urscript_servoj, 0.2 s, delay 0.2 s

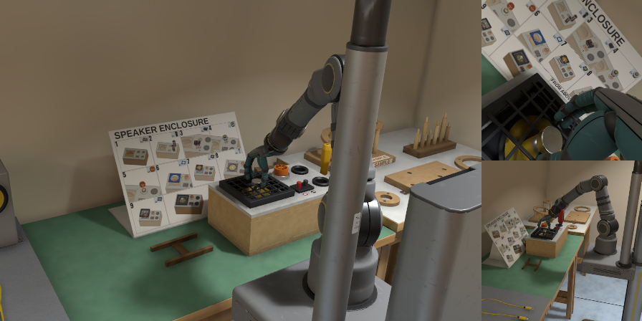R joints 29 13 9 117 38 20 -55, 492 -106 162, -1 1 -100, 100 3 -1, 44, tips 13 11 105, 20 67 105, 6 68 106. Torso joints 577. Base. Camera -491 657 729, 75 -54 -38, -57 -82 5
servoj([0.5140, 0.2337, 0.1609, 2.0427, 0.6614, 0.3445, -0.9652])
rq_move(115)
set_thumb([0.013, 0.011, 0.105])
set_index([0.020, 0.067, 0.105])
set_middle([0.006, 0.068, 0.106])
set_torso([0.577])
set_base([0.000, 0.000, 0.0000])

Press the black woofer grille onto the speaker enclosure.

servoj([0.4451, 0.0828, 0.0828, 1.9431, 0.4519, 0.5674, -0.7086])
rq_move(29)
set_thumb([0.013, -0.005, 0.105])
set_index([0.020, 0.083, 0.105])
set_middle([0.006, 0.083, 0.106])
